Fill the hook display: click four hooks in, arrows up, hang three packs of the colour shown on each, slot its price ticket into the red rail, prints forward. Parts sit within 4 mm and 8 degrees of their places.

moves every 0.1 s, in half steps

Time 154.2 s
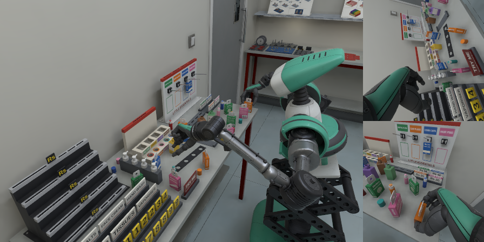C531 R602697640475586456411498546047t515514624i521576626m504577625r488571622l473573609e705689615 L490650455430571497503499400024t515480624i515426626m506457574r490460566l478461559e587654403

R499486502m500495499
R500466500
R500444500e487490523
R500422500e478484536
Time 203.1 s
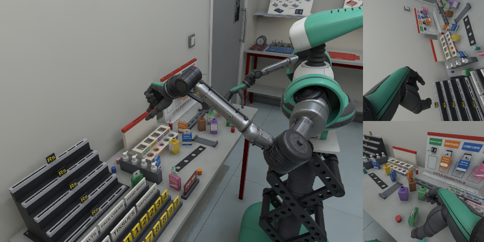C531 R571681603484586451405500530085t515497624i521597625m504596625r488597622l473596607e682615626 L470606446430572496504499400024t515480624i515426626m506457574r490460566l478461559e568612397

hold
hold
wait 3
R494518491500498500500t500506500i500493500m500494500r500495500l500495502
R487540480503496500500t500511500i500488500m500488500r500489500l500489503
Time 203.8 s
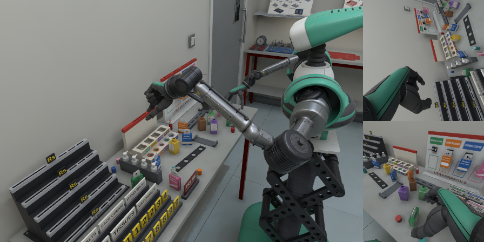C531 R570684602485586451404500529078t516500625i521592625m504593625r488594622l473593608e681614626 L471606446430572496504499400024t515480624i515426626m506457574r490460566l478461559e568612397

R483556472503494500500t499512500i500487500m500487500r500489500l500488502
R482556471t499511500i500487500m500488500r500489500l500489500
R488544476502498501500t500511500i500488500m500488500r500488500
R495528484t500510500i500495500m500495500r500490500l500499499
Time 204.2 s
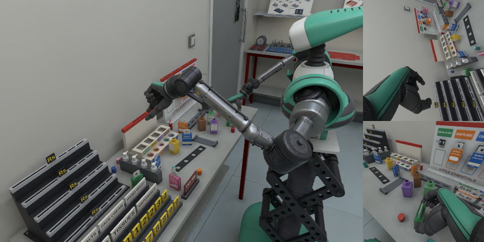C531 R567694596486586452404499526049t515513625i521577625m504577625r488579622l473579609e670613631 L470606446430572496504499400024t515480624i515426626m506457574r490460566l478461559e568612397

R499516492t500498500m500495500r500495500l500497500
R502512497t500502500i500498500m500501500r500496500l500495500
Rt500506499i499495500m501499500
Rt500512499i499494500
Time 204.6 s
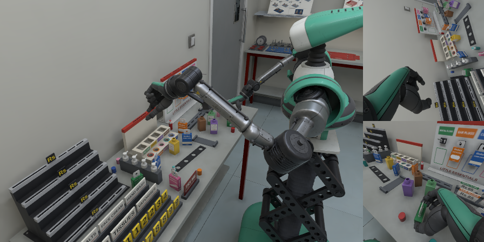C531 R567696595486586452404499527049t515513624i521577626m504577625r488573622l473574609e668613631 L471606446430572496504499400024t515480624i515426626m506457574r490460566l478461559e568612397

Ri500495499m500498499
Rt500512499i500492499m500495500r500497500l500498500
Ri500491499l500497500
R499494502r500497500
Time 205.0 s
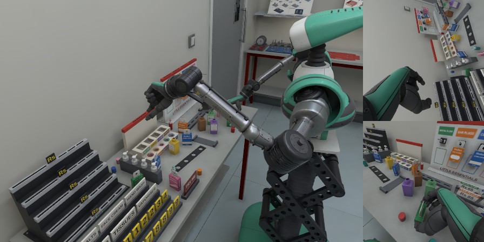C531 R567696595486586452404499527047t515514625i521576626m504577626r488571622l473572609e668613631 L471606446430572496504499400024t515480624i515426626m506457574r490460566l478461559e568612397

R500486500t501512499m500495499
R498468499
R498450499
R500428500
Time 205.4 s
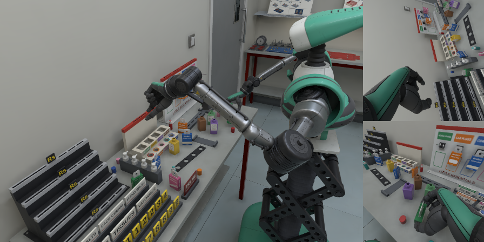C531 R567688595486587452404499527047t515514625i521576626m504576626r488569622l473571609e672613630 L470606446430572496504499400024t515480624i515426626m506457574r490460566l478461559e568612397

R500414500
R498412499
R500422497
R498442499
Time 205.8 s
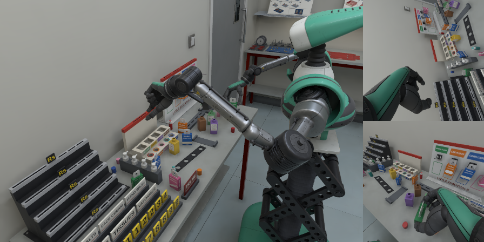C531 R567671595485587452404499527047t515514625i521576626m504576626r488569622l473571609e679613627 L471606446430572497504499400024t515480624i515426626m506457574r490460566l478461559e568612397

R500464500
R500482500
hold
R500500500500498500500
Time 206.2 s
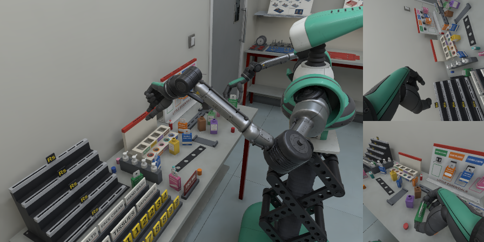C531 R567668595486587452404499527047t515514625i521576626m504576626r488569622l473571609e680613627 L471606446430572496504499400024t515480624i515426626m506457574r490460566l478461559e568612397

hold
hold
hold
R502498504t502513499i500493499 B500502500
R504498508 B501504500
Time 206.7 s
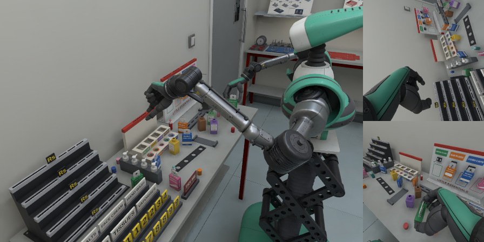C531 R567668596486587452403499526047t515514625i521576626m504576626r488569622l473571609e680613627 L471606446430572496504499400024t515480624i515426626m506457574r490460566l478461559e568612397

R506498512 B502507500
R508500513 B502509500
R511500518 B502511500
R514498521 B503513500
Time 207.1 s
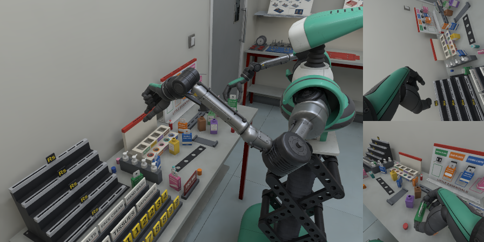C531 R567668596486587452404499526047t516514625i521576626m504576626r488569622l473571609e680613622 L468606443430572496504499400024t515480624i515426626m506457574r490460566l478461559e566612394

R517498523 B503514501
R516500525 B503515501
R516500525 B503515500
R516498525 B504515500
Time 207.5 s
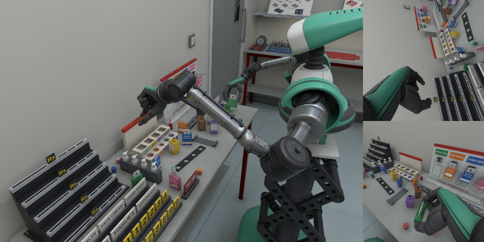C531 R567668596486587452404499526047t516514625i521576626m504576626r488569622l473571609e681614615 L465606438430572496504499400024t515480624i515426626m506457574r490460566l478461559e563612389

R515498524 B503514500
R513500522 B503513500
R513500520 B502511500
R511500516 B502509500
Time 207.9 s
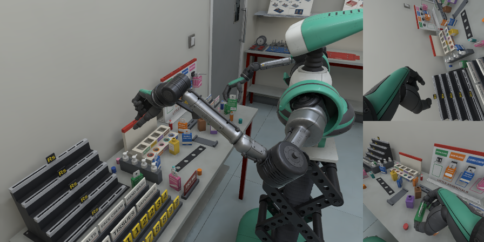C531 R566668595486587452404499526047t516514625i521576626m504576626r488569622l473571609e680614608 L462606433430572496504499400024t515480624i515426626m506457574r490460566l478461559e560612384

R508500513 B501506500
B501504500
hold
hold
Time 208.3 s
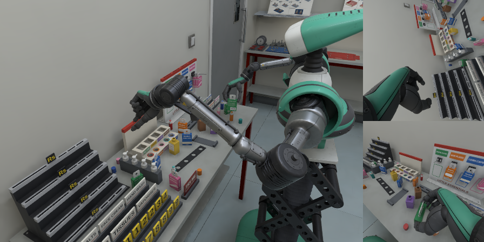C531 R566668595486587452404499526047t516514625i521576626m504576626r488569622l473571609e680614606 L461606431430572496504499400024t515480624i515426626m506457574r490460566l478461559e559612382

hold
R494498501500506500500
R486498502500516500500
R472498504501530498500
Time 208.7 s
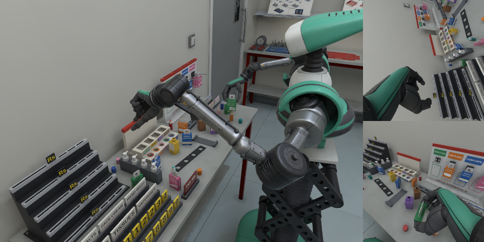C531 R565668596484587453405499531047t516514625i521576626m504576626r488569622l473571609e680614607 L461606431430572496504499400024t515480624i515426626m506457574r490460566l478461559e559612382

R458498506501540498500
R448494506500550500500
R442494506500556500500
R438492508500560500500t500512498
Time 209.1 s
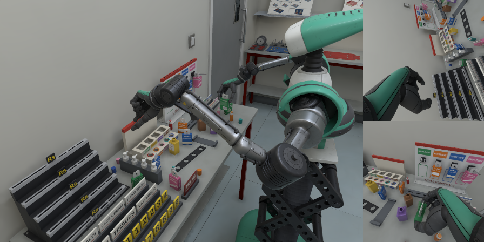C531 R555667597470587460420500560047t516514625i522576626m504576626r488569622l473571609e673612611 L461606431430572496504499400024t515480624i515426626m506457574r490460566l478461559e559612382

R434492508500564500500
R434492508503566500500
R434492508503566500500
R431492508502566501500e362478526
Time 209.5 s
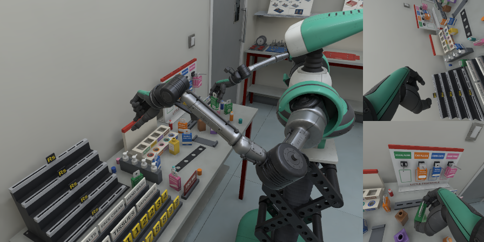C531 R540665599455586477454500589047t515514624i522576626m504576626r488569622l473571609e652610618 L461606431430572496504499400024t515480624i515426626m506457574r490460566l478461559e559612382

R432494506502564501500e353474511
R431492508503564500500
R432492506503564500500
R431492505503564500500
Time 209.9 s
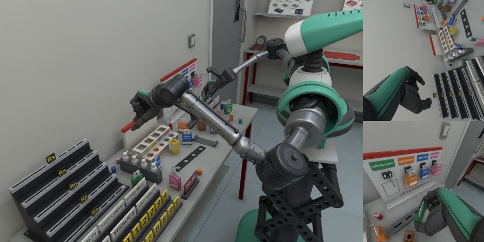C531 R527664600449586496492500600047t515514624i522576626m504576626r488569622l473571609e622606618 L461606431430572496504499400024t515480624i515426626m506457574r490460566l478461559e559612382

R431492505503564500500
R431492505500560500500
R431494508500554500500
R436498512502542501500
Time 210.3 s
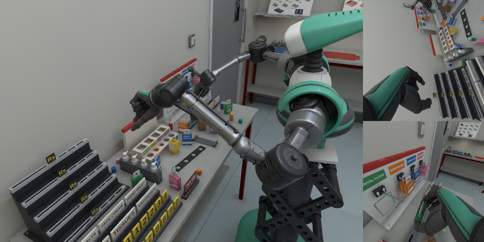C531 R511663602453586520540500592047t515514624i522576626m504576626r488569622l473571609e597606607 L461606431430572496504499400024t515480624i515426626m506457574r490460566l478461559e559612382

R442500516502530501500
R459502517502516501500
R476500515
R490500510
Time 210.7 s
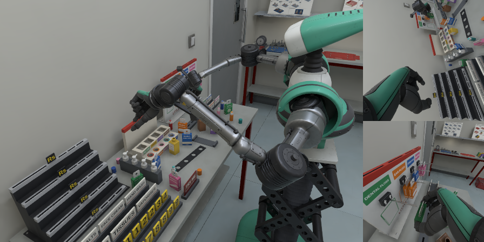C531 R502663605456586527553500585047t515514624i522576626m504576626r488569622l473571609e587608599 L461606431430572496504499400024t515480624i515426626m506457574r490460566l478461559e559612382

hold
hold
R500498500
hold
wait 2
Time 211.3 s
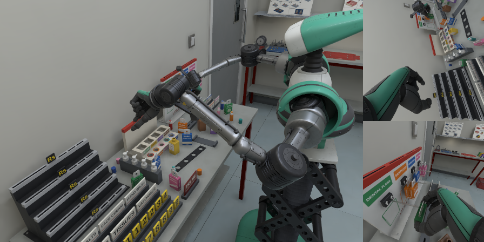C531 R502663606456585527552500585047t515514624i522576626m504576626r488569622l473571609e587608599 L461606431430572496504499400024t515480624i515426626m506457574r490460566l478461559e559612382

R499498502499498502500
R496498505498496503500
R489498512498494503500
R481500515499494502500
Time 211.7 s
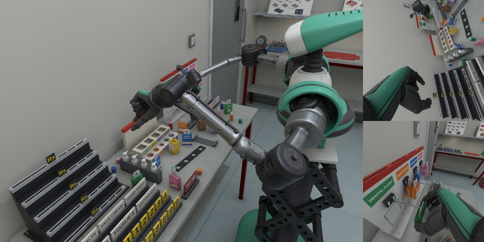C531 R500663607454585525550502587047t515514624i522576626m504576626r488569622l473571609e588608600 L461606431430572496504499400024t515480624i515426626m506457574r490460566l478461559e559612382

R467502520499496502500
R457506523
R449506527
R447508530500500500500
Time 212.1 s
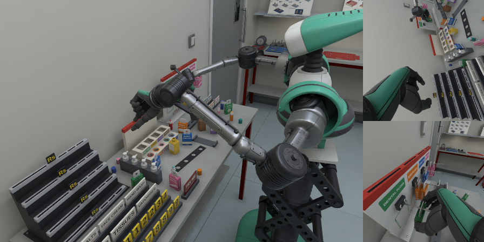C531 R491664612453585524548502587047t515514624i522576626m504576626r488569622l473571609e584609596 L461606431430572496504499400024t515480624i515426626m506457574r490460566l478461559e559612382

R451506528
R459506524
R474502515
R486500509
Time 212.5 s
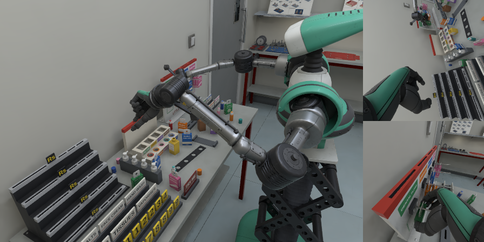C531 R483665617453585524548502587047t515514624i522576626m504576626r488569622l473571609e577612587 L461606431430572496504499400024t515480624i515426626m506457574r490460566l478461559e559612382

hold
R499502502
hold
R500504500
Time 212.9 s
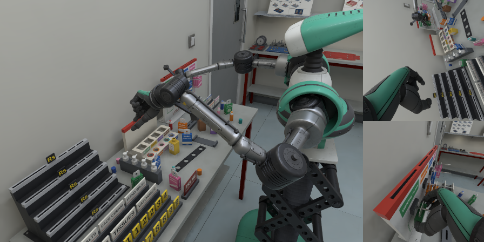C531 R483666617453585524548502587047t515514624i522576626m504576626r488569622l473571609e577612586 L461606431430572496504499400024t515480624i515426626m506457574r490460566l478461559e559612382

hold
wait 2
R501500498t501506499i500496499m500497499
R501502498t500501500i500499500m500499500
Rt500499500i500501500m500501500r500501500l500501500
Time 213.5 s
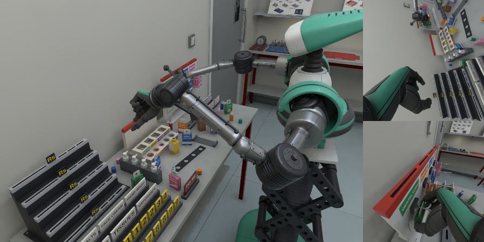C531 R483666617453585524548502587048t515513624i522576626m504576626r488569622l473571609e577612586 L461606431430572496504499400024t515480624i515426626m506457574r490460566l478461559e559612382

R500502500t500499500i500502500m500502500r500502500l500502500
Rt500498500i500503500m500503500r500503500l500503500
R502500501t500498500i500503500m500503500r500504500l500504500
R506490499t500493500i500508500m500508500r500513500l500513500
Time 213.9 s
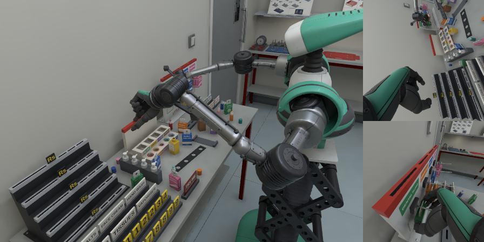C531 R483667617453585524548502588054t515511624i522579626m504579626r488573622l473574609e577613586 L461606431430572496504499400024t515480624i515426626m506457574r490460566l478461559e559612382

R511480496t500494500i500508500m500508500r500516500l500514500
R520462490t500496500r500512500
R529446485
R543430477i499501500l500501500
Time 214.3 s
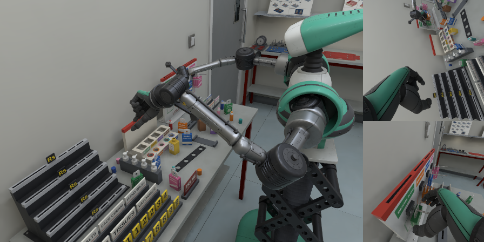C531 R487660615453585524548502587067t515505624i522587626m504587626r488588622l472588609e580608592 L461606431430572496504499400024t515480624i515426626m506457574r490460566l478461559e559612382

R552424472t500501500l500501500
R556428470l500501500
R550440470
R538458476
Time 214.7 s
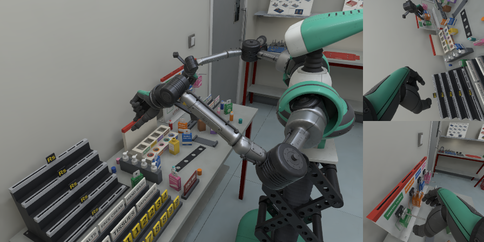C531 R496647610453585524548502588066t515506624i521588626m504587626r488588622l472590609e588601600 L461606431430572496504499400024t515480624i515426626m506457574r490460566l478461559e559612382

R525474484
hold
hold
R500500500
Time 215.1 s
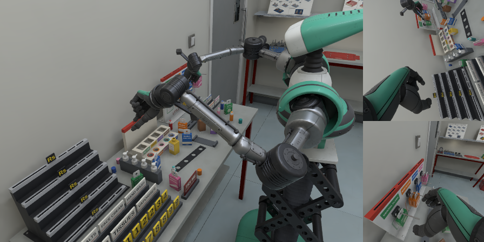C531 R501642607453585524548502587066t515506624i521588626m504587626r488588622l472590609e590599601 L461606431430572496504499400024t515480624i515426626m506457574r490460566l478461559e559612382

hold
hold
hold
B502503500
B507509500
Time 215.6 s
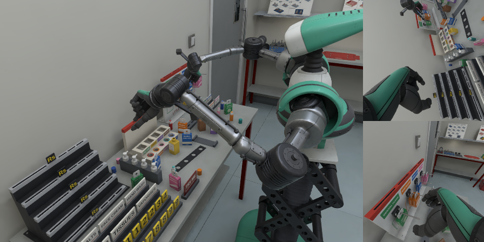C531 R501642607453585524548503587066t515506624i521588626m504587626r488588622l472590609e590599601 L461606431430571496504499400024t515480624i515426626m506457574r490460566l478461559e558612382

B514519500
B522529501
B528538501
B533544501
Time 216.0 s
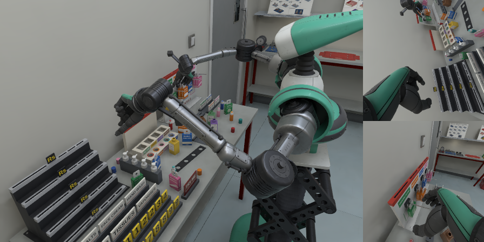C531 R487642598453585523548503588066t515506624i521588626m504587626r488588622l472590609e579599594 L448605422430571496505499400024t515480624i515426626m506457574r490460566l478461559e547612374

R495500496 B536548501
B538550501
B537550501
B535547501
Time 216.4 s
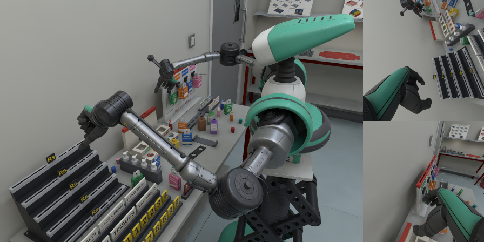C531 R467642585453585523548502588066t515506624i521588626m504587626r488588622l472590609e557599579 L429606409430572496505499400024t515480624i515426626m506457574r490460566l478461559e526612360

B531541501
B526534501
B519525500
B512516500
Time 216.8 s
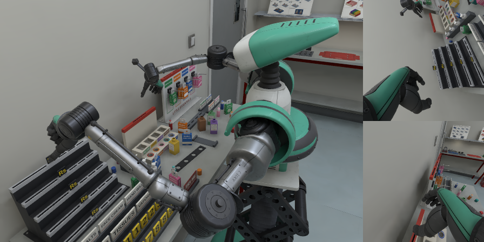C531 R450642573453585524548502588066t515506624i521588626m504587626r488588622l472590609e541599569 L411607397431572496505499400024t515480624i515426626m506457574r490460566l478461559e511612350

hold
hold
hold
hold
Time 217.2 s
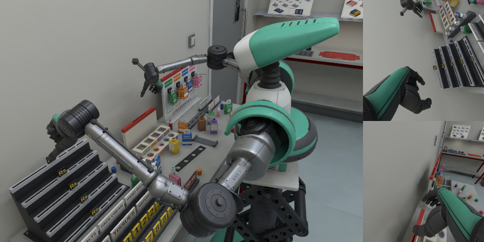C531 R451642574453585523548503588066t515506624i521588626m504587626r488588622l472590609e540599568 L413605397430571496505499400024t515480624i515426626m506457574r490460566l478461559e510612349

hold
hold
hold
hold
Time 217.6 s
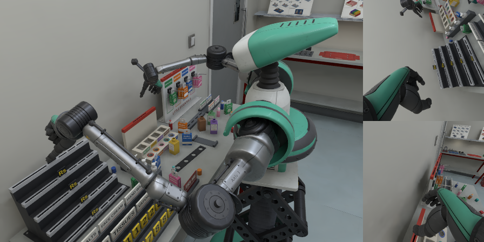C531 R450642573453585523548502588066t515506624i521588626m504587626r488588622l472590609e540599568 L411606397430572496505499400024t515480624i515426626m506457574r490460566l478461559e510612349

hold
R508502496500504500500t500496500i500504500m500505500r500505500l500504499
R512506487500508500500t500491500i500509500m500509500r500509500l500508497
R523514473502518501500
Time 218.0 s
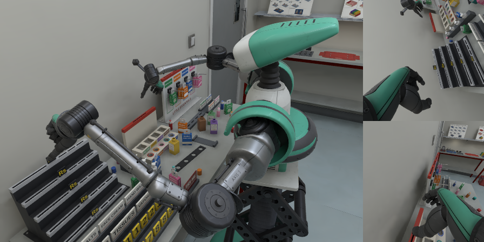C531 R452643572454585525551503586079t515500625i521594626m504594626r488594622l472594607e540599568 L412606397430572496505499400024t515480624i515426626m506457574r490460566l478461559e510612349

R535520464503526502500e490498490
R547526455504532501500e486488485
R553528450503536500500e483482479
R556532447503538500500e480486477
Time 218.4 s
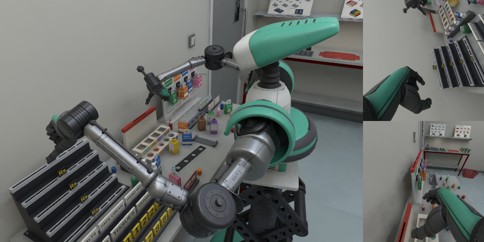C531 R462649563460584537570502571084t515497624i521596626m504596626r488597622l472597606e537598565 L412606397430572496505499400024t515480624i515426626m506457574r490460566l478461559e510612349

R554528448504540501500e478484473
R554534448503540500500e476486472 Le496504502
R554530448503538500500e477480470
R556532447503538500500e477484467 Le501500498
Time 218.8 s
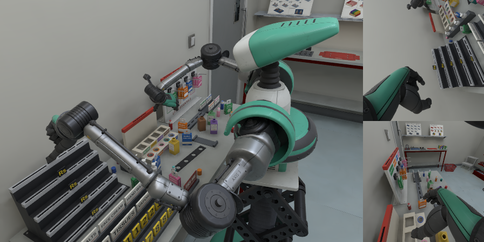C531 R474656552471582549587501550084t515497624i521596626m504596626r488597622l472597606e532595559 L412606397430572496505499400024t515480624i515426626m506457574r490460566l478461559e510612349

R554526448503540500500e479486469 Le500500500
R554532448503540500500e481500473
R553532447503540500500e481498473 Le500502500
R553532447503540500500e481492468
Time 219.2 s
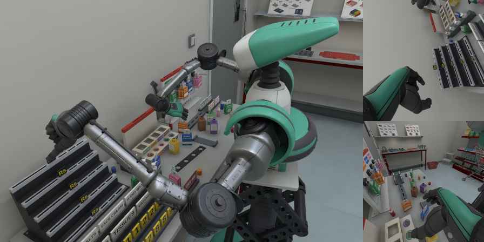C531 R484661543483581556596501527084t515497624i521596626m504596626r488597622l472597606e528593553 L412606397430571496505499400024t515480624i515426626m506457574r490460566l478461559e510611349

R553532450503540500500e485490471
R551532453503538500500e489502482
R549536459501536498500e490520493
R543544477501528498500e496528505
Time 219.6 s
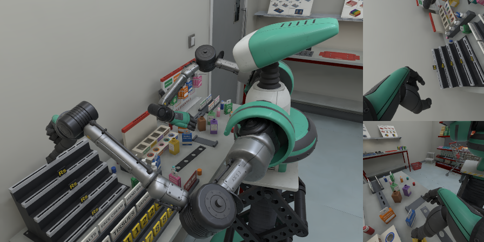C531 R497669533501580560600500498084t515497624i521596626m504596626r488597622l472597606e525594549 L412606397430572496505499400024t515480624i515426626m506457574r490460566l479461559e510612349

R532548497500520500500e502526511
R522554517500512500500e502526511
R511550528
R505540526498502499500
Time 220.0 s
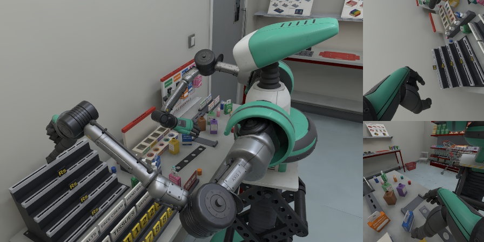C531 R501680537506580560600500490084t515497624i521596626m504596626r488597622l472597606e525599551 L412606397430572496505499400024t515480624i515426626m506457574r490460566l478461559e510612349

R501524518
R501510508
R500502503
hold
hold
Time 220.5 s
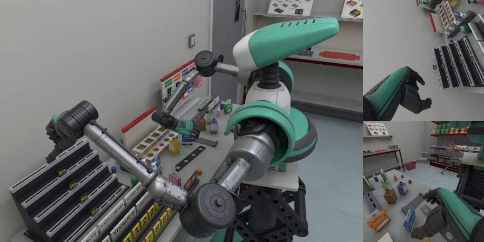C531 R501682539506580560599500490084t515497624i521596626m504596626r488597622l472597606e526601552 L412606397430572496505499400024t515480624i515426626m506457574r490460566l478461559e510612349

hold
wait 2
R499518517499496502500t500506500i500496500m500495500r500496500l500495502
R499538537499490502500t500511500i500490500m500489500r500490500l500490503
R500554550499488502500t500512500i500490500m500489500r500489500l500490503
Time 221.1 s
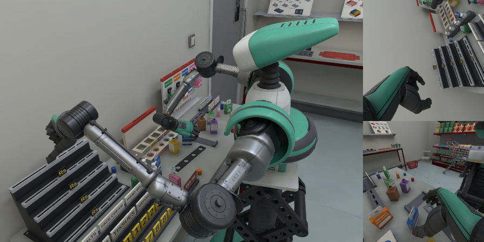C531 R500687543503580560600500494069t515505624i521589626m504589626r488590622l472590609e526603553 L412606397430572496505499400024t515480624i515426626m506457574r490460566l478461559e510612349

R498556552499490502500t500511500i500490500m500488500r500489500l500491501
R498544539t500511500i500490500m500488500r500489500l500489500
R500526523502496501500t500510500i500490500m500495500r500490500l500494500
R501514508502498501500t500503500i500496500m500494500r500495500l500495500
